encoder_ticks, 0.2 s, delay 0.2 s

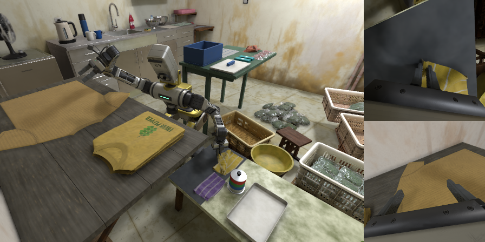R joints 130 33 -77 86 60 -106 -120, 515 -226 640, 81 -35 -46, -39 -92 1, 110. L joints -54 1 54 135 42 -95 11, 45 417 16, 0 0 -100, -72 70 0, 11. Torso joints 6. Base. Camera 1018 773 1003, -68 -47 -56, -56 83 -2
3531,2421,1166,3032,2732,838,688,110,1428,2061,2664,3582,2524,970,2179,11,6,0,0,2048

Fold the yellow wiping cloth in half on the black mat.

3531,2420,1166,3031,2731,838,687,110,1421,2060,2676,3569,2536,980,2162,5,5,0,0,2048
